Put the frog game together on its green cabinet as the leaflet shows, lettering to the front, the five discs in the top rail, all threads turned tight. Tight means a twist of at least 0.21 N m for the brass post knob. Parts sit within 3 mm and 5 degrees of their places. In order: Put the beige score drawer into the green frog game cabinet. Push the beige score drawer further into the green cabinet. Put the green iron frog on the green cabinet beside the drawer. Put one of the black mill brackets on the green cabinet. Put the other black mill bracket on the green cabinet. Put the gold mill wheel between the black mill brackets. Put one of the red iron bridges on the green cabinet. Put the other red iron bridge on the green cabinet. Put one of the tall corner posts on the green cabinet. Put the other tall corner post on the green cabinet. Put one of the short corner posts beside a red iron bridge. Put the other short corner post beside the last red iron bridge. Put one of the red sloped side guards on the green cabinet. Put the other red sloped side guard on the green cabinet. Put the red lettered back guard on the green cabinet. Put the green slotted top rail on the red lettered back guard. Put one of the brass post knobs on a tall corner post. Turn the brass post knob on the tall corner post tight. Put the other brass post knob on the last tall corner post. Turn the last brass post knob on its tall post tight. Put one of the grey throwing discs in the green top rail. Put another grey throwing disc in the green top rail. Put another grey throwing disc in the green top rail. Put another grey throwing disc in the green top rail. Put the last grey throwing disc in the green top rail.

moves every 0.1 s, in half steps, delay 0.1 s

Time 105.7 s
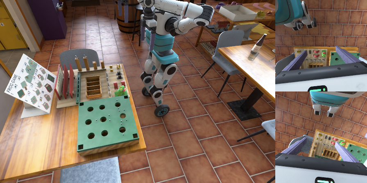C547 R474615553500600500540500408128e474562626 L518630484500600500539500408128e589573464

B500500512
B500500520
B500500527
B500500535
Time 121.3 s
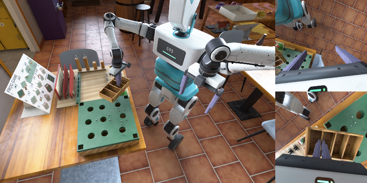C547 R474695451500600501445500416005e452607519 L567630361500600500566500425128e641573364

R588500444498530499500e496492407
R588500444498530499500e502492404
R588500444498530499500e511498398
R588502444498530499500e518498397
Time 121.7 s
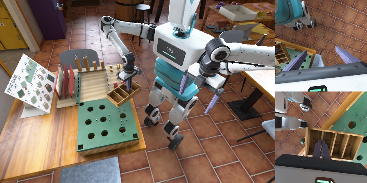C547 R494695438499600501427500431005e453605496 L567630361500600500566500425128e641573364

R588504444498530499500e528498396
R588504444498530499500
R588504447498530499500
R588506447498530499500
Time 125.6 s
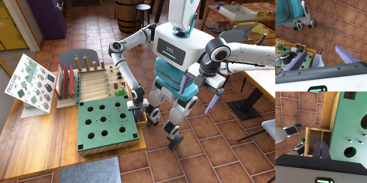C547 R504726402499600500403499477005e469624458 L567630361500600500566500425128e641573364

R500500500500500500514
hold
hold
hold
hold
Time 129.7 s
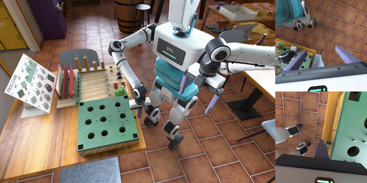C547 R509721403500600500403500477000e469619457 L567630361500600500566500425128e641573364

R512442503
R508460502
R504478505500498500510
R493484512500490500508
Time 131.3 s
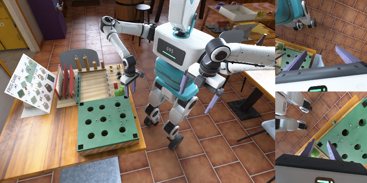C547 R490692434500600500443500418062e453601498 L567630361500600500566500425128e641574364

R460482558502464501508
R461488556502464501500
R464492553500462500505
R466498550500462500500
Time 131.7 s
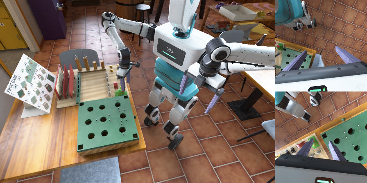C547 R481689447500600500469500405076e453603516 L567630361500600500566500425128e641574364

R469506545502464501500
R474518541502464501500e506510541
R479528536502462501500
R483536529500464500500
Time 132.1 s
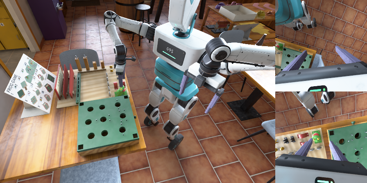C547 R475691456500600500497500400076e454606527 L567630361500600500566500425128e641573364

R488546525500466500503
R489552519502472501500
R492552514502480501500
R496540507500490500500
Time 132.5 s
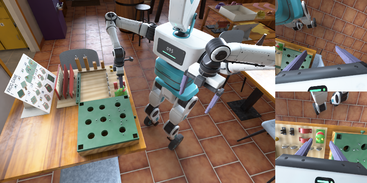C547 R472702462500600500521500402078e454611530 L567630361500600500566500425128e641573364

R499526502
R502512501
hold
R500500500
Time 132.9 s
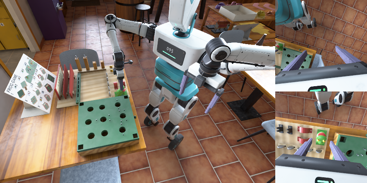C547 R472707462500600500524500403079e454612530 L567630361500600500566500425128e641573364

hold
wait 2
R500510500
R498522499
R498536499500498500500
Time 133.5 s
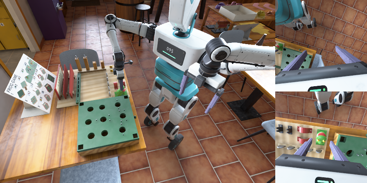C547 R471709462500600500524500403079e454613529 L567630361500600500566500425128e641573364

R500546500
R501552498
R500552500e494530490
R500544500e499528495
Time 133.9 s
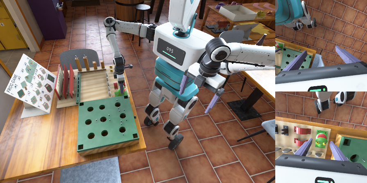C547 R471719462500600500524500403079e453619526 L567630361500600500566500425128e641574364

R500532500
R498522499
R500516500
R500508500
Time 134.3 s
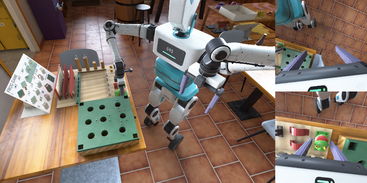C547 R471726462500600500524500403079e452622525 L567630361500600500566500425128e641574364

hold
R500500500
R500500500500500500460
R500500500500500500460
R500500500500500500460
hold
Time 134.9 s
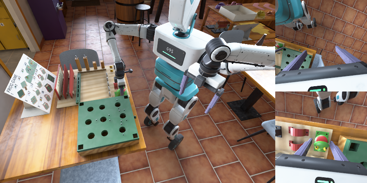C547 R471727462500600500524500403079e452622525 L567630361500600500566500425128e641574364

hold
R500500500500500500460
R500500500500500500490
R500500500500500500490
R500500500500500500490
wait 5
R500488500
R499472497
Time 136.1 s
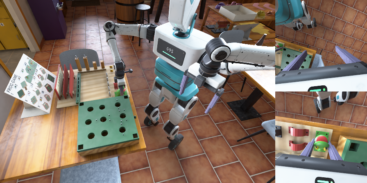C547 R471726462500600500524500403054e452622525 L567630361500600500566500425128e641574364

R495444485
R492420474
R486414457
R479418441
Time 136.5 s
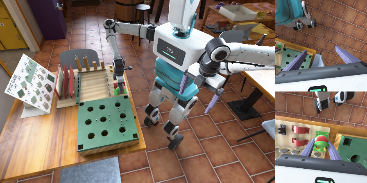C547 R470714458500600500524500403054e452616524 L567630361500600500566500425128e641574364

R474428429e494462446
R473440422
R473454415
R474466409
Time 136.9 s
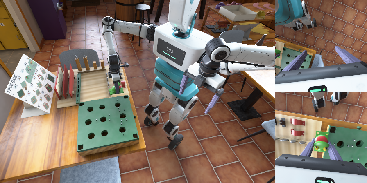C547 R464700442501600501524501403054e451610510 L567630361500600500566500425128e641574364

R474476406
R476482403
R476488403
R474494402
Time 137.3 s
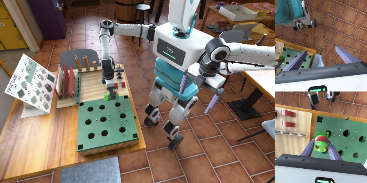C547 R458695421501600501524501403054e453610491 L567630361500600500566500425128e641574364

R474498402
R475502404
R475508412
R479514425
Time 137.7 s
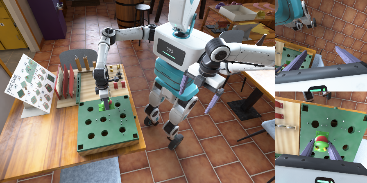C547 R453696400501600501524501403054e460615470 L567630361500600500566500425128e641574364

R483518446
R488520465
R491516483
R496510495
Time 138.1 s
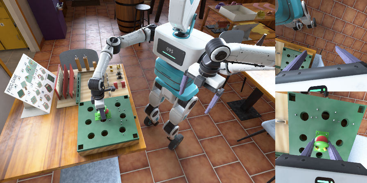C547 R450701389501600500524500403054e467621460 L567630361500600500566500425128e641574364

R497506501499502502500
hold
R500496500
hold
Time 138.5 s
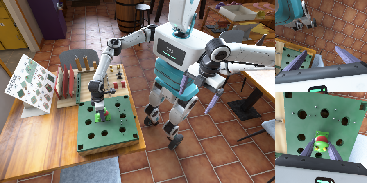C547 R450703388500600500524500403054e467621460 L567630361500600500566500425128e641574364

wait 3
R500500500500498500500
R500504500501498498500
R502506501
R500504500
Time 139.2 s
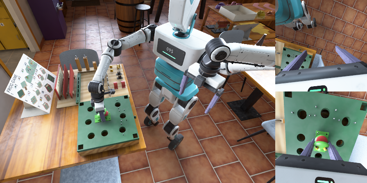C547 R450705388501600501524500403054e467622460 L567630361500600500566500425128e641574364

R500504500
R500504500
R502506501
R500508500
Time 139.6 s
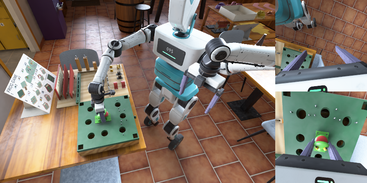C547 R450707388501600500524500403054e468624459 L567630361500600500566500425128e641574364

R500508500
R500506500
hold
hold
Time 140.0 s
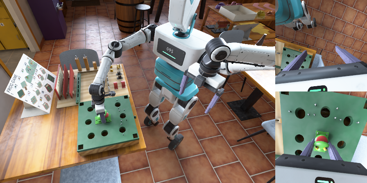C547 R450708388500600500524500403054e468625459 L567630361500600500566500425128e641574364

R502500501
hold
hold
R500504500501500498515
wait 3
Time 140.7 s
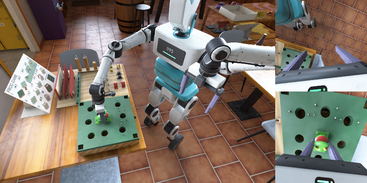C547 R450708388500600500524500403054e468625459 L567630361500600500566500425128e641574364

R502504501
hold
R502500501500500500500
hold
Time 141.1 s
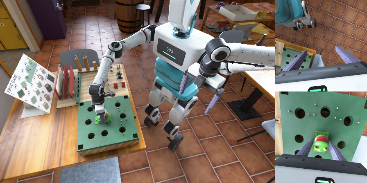C547 R450709388501600501524500403069e468625459 L567630361500600500566500425128e641574364

hold
hold
R500486500
R500468500
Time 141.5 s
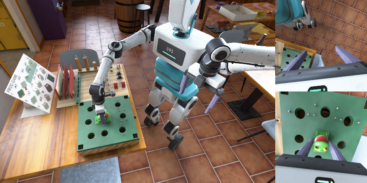C547 R450708388501600500524500403069e468624459 L567630361500600500566500425128e641574364

R500442500
R499426502e493454508
R499424509e490450513
R503434523500500500492
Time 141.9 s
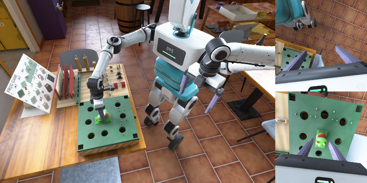C547 R450693389501600500524500403069e466615461 L567630361500600500566500425128e641573364

R507448552
R507458583500500500485
R511476601
R512490606501500498494
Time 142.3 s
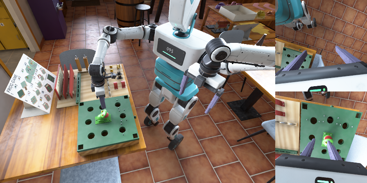C547 R452684405500600500524500403054e457607480 L567630361500600500566500425128e641574364

R512502606
R511510608501500498495
R511514608
R513518609503500499495
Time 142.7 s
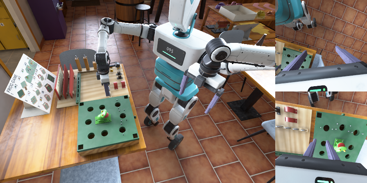C547 R454685429500600499524499403043e452606504 L567630361500600500566500425128e641574364

R512522606e501504598
R512524604503502499495
R513524605
R512524606501500498497
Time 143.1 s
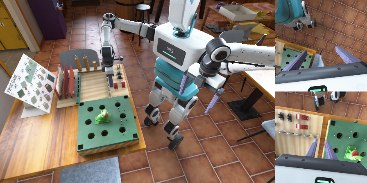C547 R457690453500600500524500403033e454609526 L567630361500600500566500425128e641574364

R511526605
R512526604502500501497
R512526604
R512528604
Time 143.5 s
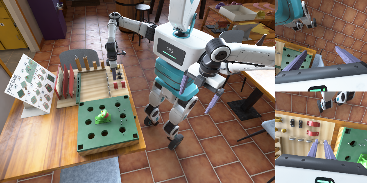C547 R460696476499600499524500403027e463616550 L567630361500600500566500425128e641574364

R513528602
R513530602
R513538598
R511548589e585528561
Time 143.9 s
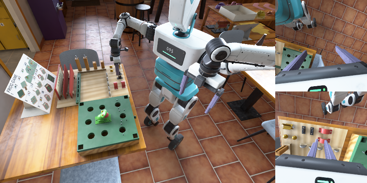C547 R463703498500600500524500403027e482623570 L567630361500600500566500425128e641574364

R507554564
R503556534
R503544515
R500528504
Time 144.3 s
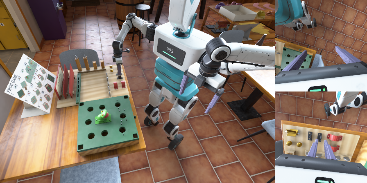C547 R464715508500600500524500403027e490624575 L567630361500600500566500425128e641574364

R500512500
hold
hold
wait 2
R498512499
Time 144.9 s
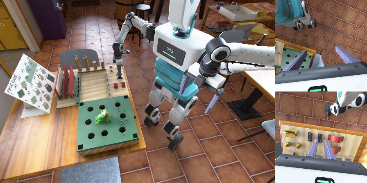C547 R464716508500600500524500403027e489624575 L567630361500600500566500425128e641574364

R498526499500502500500e479486488
R500534500
R501538498
R500530500
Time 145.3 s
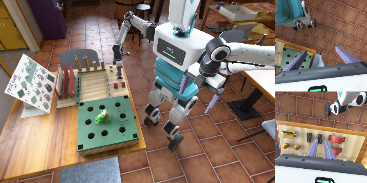C547 R464722508500600500523500403027e484622572 L567630361500600500566500425128e641573364

R500520500
R500510500
hold
hold
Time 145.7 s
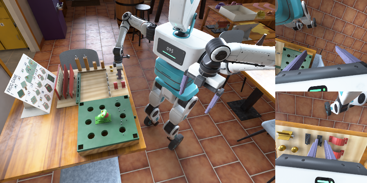C547 R464726508500600500523500403027e483622571 L567630361500600500566500425128e641573364

R500500500500500500473
hold
hold
hold
hold
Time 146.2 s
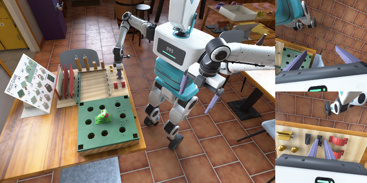C547 R464726508500600500523500403006e483622571 L567630361500600500566500425128e641573364

hold
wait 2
R500484500
R500468496
R504446477
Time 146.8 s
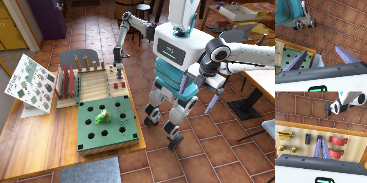C547 R464724508500600500523500403005e484622572 L567630361500600500566500425128e641573364

R505430455500498500500
R508436431
R513450410
R514462400501498498500
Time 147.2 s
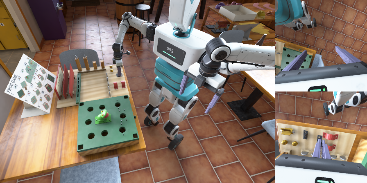C547 R466710496499600500524500403005e475621564 L567630361500600500566500425128e641573364

R513468397498496499500
R514472395
R514476395
R514478395
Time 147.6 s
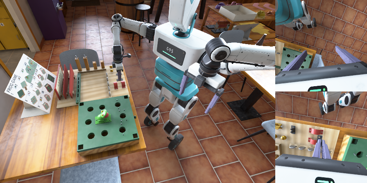C547 R469703473500600500525500403005e458618542 L567630361500600500566500425128e641573364

R514478395
R515478393
R515480393
R514484395e490486393
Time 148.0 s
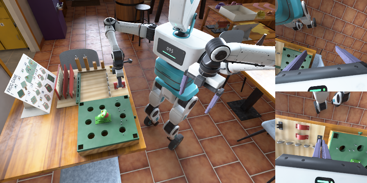C547 R472698449500600500525500403005e451616516 L567630361500600500566500425128e641573364

R514484395
R514486395
R515492393
R514502395
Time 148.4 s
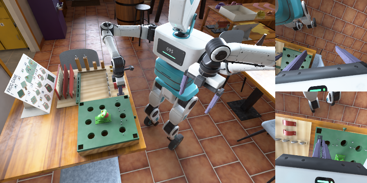C547 R475695425500600501525501403005e452614492 L567630361500600500566500425128e641574364

R515512402498502499500
R511520421
R507526444499502502500
R501524470
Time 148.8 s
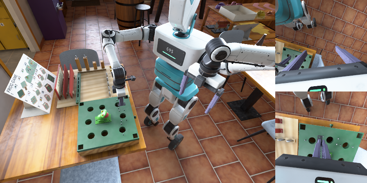C547 R478698406501600501524501403005e458618475 L567630361500600500566500425128e641574364

R499520490
R498512499
R499506502
hold
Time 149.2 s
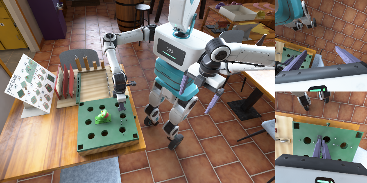C547 R478702403500600500524500403005e458619474 L567630361500600500566500425128e641574364

hold
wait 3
R500506500497500501500
R500512500
R500512500
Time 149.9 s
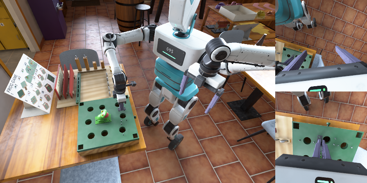C547 R478703403500600499524499403005e458620474 L567630361500600500566500425128e641574364

R500508500
R500508500
R500508500
R500510500
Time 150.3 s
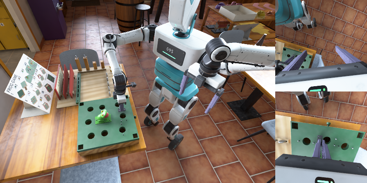C547 R478705403500600499524499403005e458621474 L567630361500600500566500425128e641574364

R500512500
R500514500
R500512500
hold
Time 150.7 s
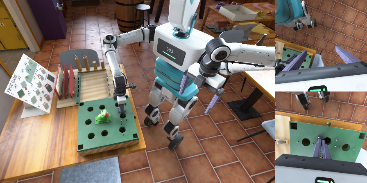C547 R478708403500600499524499403005e458622474 L567630361500600500566500425128e641574364

hold
hold
R500504500499500502515
hold
R500506500500500500500
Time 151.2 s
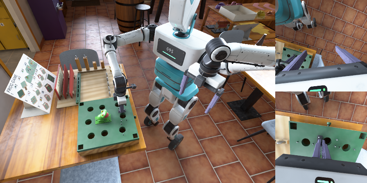C547 R478708403499600499524500403005e459622474 L567630361500600500566500425128e641574364

hold
hold
R500498500
hold
